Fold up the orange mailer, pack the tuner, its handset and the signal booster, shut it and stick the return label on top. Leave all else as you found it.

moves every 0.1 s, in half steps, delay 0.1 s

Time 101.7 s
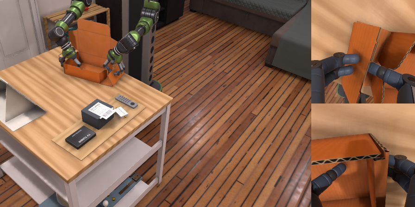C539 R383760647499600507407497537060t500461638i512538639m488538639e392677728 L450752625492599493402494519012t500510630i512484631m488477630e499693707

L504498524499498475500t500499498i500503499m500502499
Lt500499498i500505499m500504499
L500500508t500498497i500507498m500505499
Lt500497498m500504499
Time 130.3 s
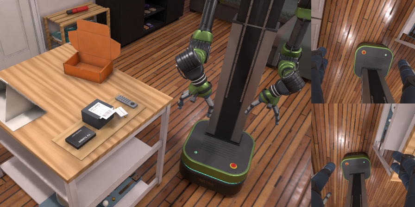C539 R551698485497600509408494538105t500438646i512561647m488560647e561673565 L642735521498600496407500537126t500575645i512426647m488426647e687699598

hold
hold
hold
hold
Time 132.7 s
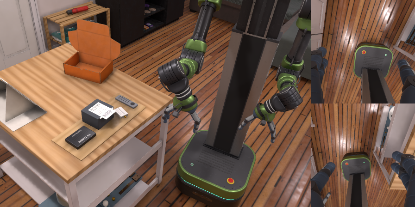C539 R532697461497600509410494544105t500438646i512561647m488560647e547673539 L625734492498600495410500543126t500575645i512426647m488426647e675699564

B560500480
B561500480
B561500480
B560500480
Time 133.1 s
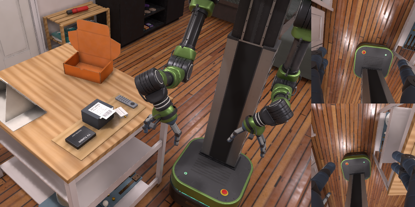C539 R513698445498600509413494549105t500438646i512561647m488560647e532673522 L608734470497600495412500548126t500575645i512426647m488426647e661699540

B559501480
B557501481
B553500483
B549500484
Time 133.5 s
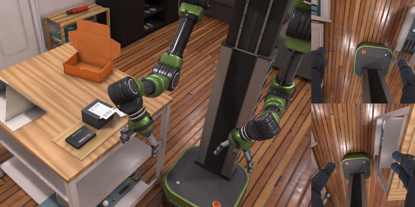C539 R493698430499600509416494554105t500438646i512561647m488560647e517673506 L589734450497600496415500553126t500575645i512426647m488426647e647699516

B544500485
B539501487
B533500489
B527500491
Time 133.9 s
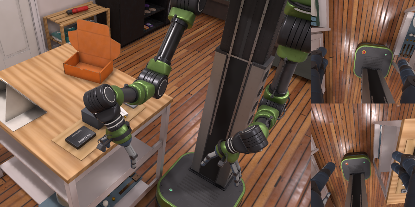C539 R477698420499600509418494558105t500438646i512561647m488560647e504673494 L574734435497600496418500557126t500575645i512426647m488426647e635699499

B520500493
B513501496
hold
hold
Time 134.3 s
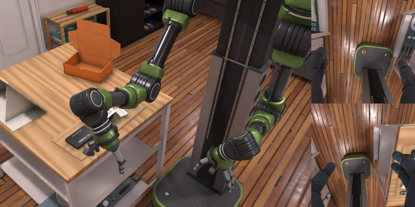C539 R469698415499600509420494559105t500438646i512561647m488560647e498673489 L567734428497600496419500558126t500575645i512426647m488426647e629699491

hold
hold
hold
hold
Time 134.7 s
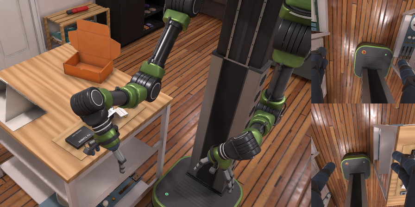C539 R470697415499600509420494559105t500438646i512561647m488560647e498673489 L567734428497600496419500558126t500575645i512426647m488426647e629699491

R458518503491484518500
R419532506480468536500
R389542512474454549500
R382540514475446553500
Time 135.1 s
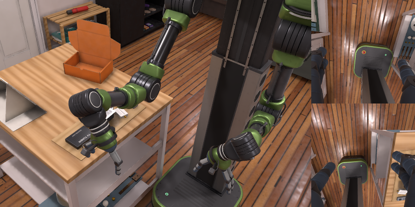C539 R464700415491599504416490554105t500438646i512561647m488560647e498674490 L567734428497600496419500558126t500575645i512426647m488426647e629699491

R385536517481444553500
R391532519485440554500
R398528521489438553500
R408524524494436552500
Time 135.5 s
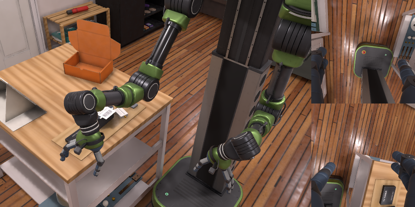C539 R444706417464592485409469528105t500438646i512561647m488560647e497678496 L567734428497600496419500558126t500575645i512426647m488426647e629699491

R417522529498434551500
R427520531503434549500
R436522536508432546500
R445522539512430545500
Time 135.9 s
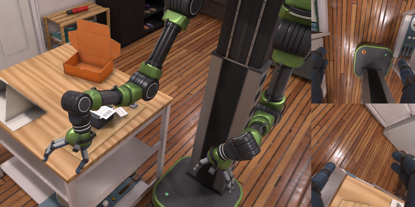C539 R428710421448578465418443496105t500438646i512561647m488560647e496682502 L567734428497600496419500558126t500575645i512426647m488426647e629699491

R456526546517428542500
R465530550522426539500
R474534557526426534500
R481538561531426531500
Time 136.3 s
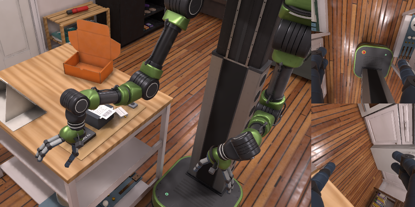C539 R419714427447568450443428461105t500438646i512561647m488560647e497685508 L567734428497600496419500558126t500575645i512426647m488426647e629699491

R487542569534426528500
R493544575537426525500
R499548583540426520500
R504550590543428516500
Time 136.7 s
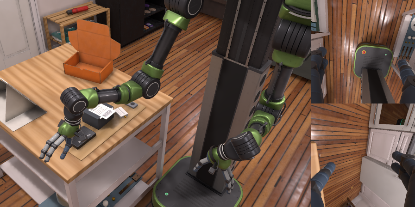C539 R417722438459571442479431431105t500438646i512561647m488560647e499688514 L567734428497600496419500558126t500575645i512426647m488426647e628699491

R508550598547428511500
R512550605550430508500
R514548612553430504500
R518546621554432501500
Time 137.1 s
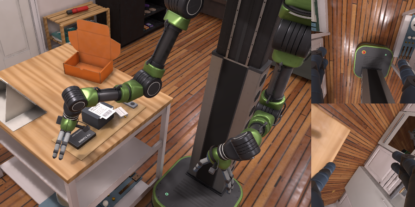C539 R418730454477582448517451415105t500438646i512561647m488560647e501691520 L567734428497600496419500558126t500575645i512426647m488426647e628699491

R520542628555434495500
R520538635557436491500
R521530639560436488500
R521524641561438484500
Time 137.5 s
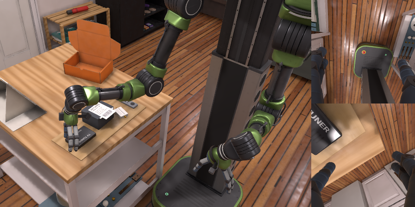C539 R421738475495596471550477417105t500438646i512561647m488560647e503693525 L567734428497600496419500558126t500575645i512426647m488426647e628699491

R521514645562440480500
R521508639558446479500
R517502600542462483500
R510500555
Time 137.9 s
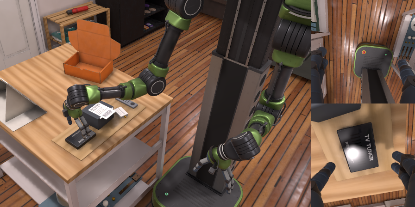C539 R424742499509599506576497435105t500438646i512561647m488560647e506695529 L567734428497600496419500558126t500575645i512426647m488426647e628699490

R505498518
hold
hold
hold
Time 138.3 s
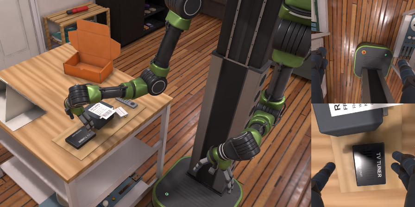C539 R426742507513598517581499441105t500438646i512561647m488560647e507695530 L567734428497600496419500558126t500575645i512426647m488426647e628699490

hold
hold
R502500499
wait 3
R502508480
R501518461501498502500
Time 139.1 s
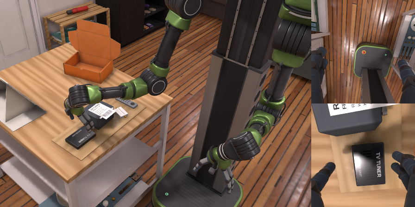C539 R426742506513598517581500441105t500438646i512561647m488560647e507695530 L567734428497600496419500558126t500575645i512426647m488426647e628699490

R499534458
R499544473
R501552488
R503554497
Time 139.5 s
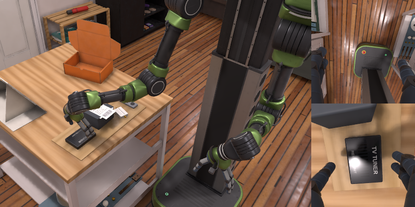C539 R425747500512598518581501442105t500438646i512561647m488560647e506694527 L567734428497600496419500558126t500575645i512426647m488426647e628699490

R502548501
R502536501
R502520501
hold
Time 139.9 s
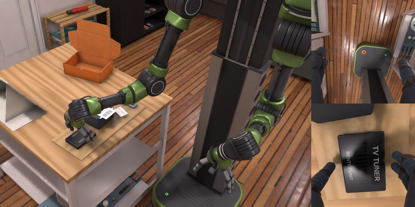C539 R426755500512598518581501442105t500438646i512561647m488560647e505694527 L567734428497600496419500558126t500575645i512426647m488426647e628699491

R501502502
R501500502
hold
hold
Rt500505500i500495500m500495500
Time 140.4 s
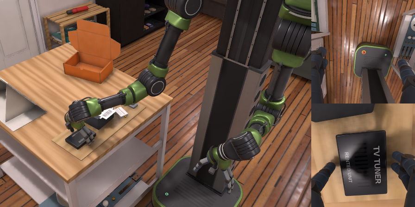C539 R426757500512598517581501442105t500438646i512561647m488560647e505694527 L567734428497600496419500558126t500575645i512426647m488426647e628699490

hold
Rm500495500
Rt500505500i500495500m500495500
Rt500505500i500495500m500495500
Ri500495500m500495500
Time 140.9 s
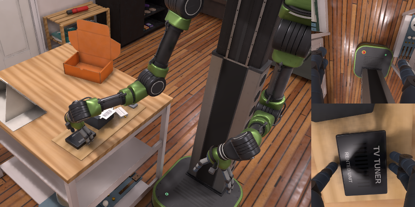C539 R425757500512598517581501442095t500443646i512556647m488555647e505694527 L567734428497600496419500558126t500575645i512426647m488426647e628699490

Rt500505500i500495500m500495500
Rt500505500i500495500m500495500
Rt500505500i500495500m500495500
Rt500499500i500495500m500499500
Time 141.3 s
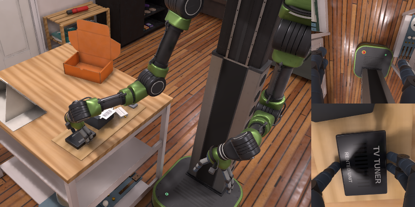C539 R426757500512598517581501442083t500449646i512550647m488549646e505694527 L567734428497600496419500558126t500575645i512426647m488426647e628699490

Rt500503500i500498500m500497500
Rt500509500i500494500m500493500
Rt500516499i500491500m500490500
Ri500490500m500489500
R502492501t500515499i500488500m500488500
R502484501m500487500
R502462501
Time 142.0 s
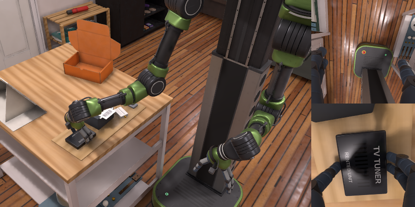C539 R426756500512598517581501442080t500451645i512548647m488548646e505694527 L567734428497600496419500558126t500575645i512426647m488426647e628699490

R502436501
R500408500
R502388501
R502400501
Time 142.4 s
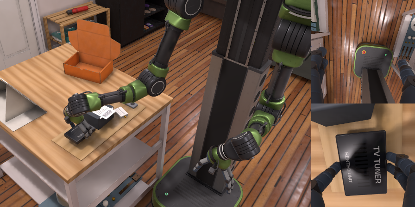C539 R425746500511598517581501442080t500451645i512548647m488548646e506694527 L567734428497600496419500558126t500575645i512426647m488426647e628699491

R502434501
hold
hold
hold
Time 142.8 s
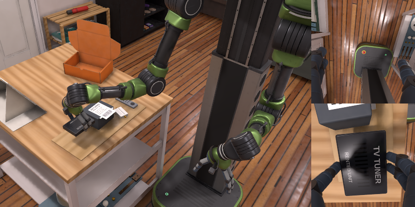C539 R426735500511598517581501442080t500451645i512548647m488548646e505694527 L567734428497600496419500558126t500575645i512426647m488426647e628699491

hold
R488496507487522511500
R474494511473544523500
R460492516462560533500
R457488521459566536500
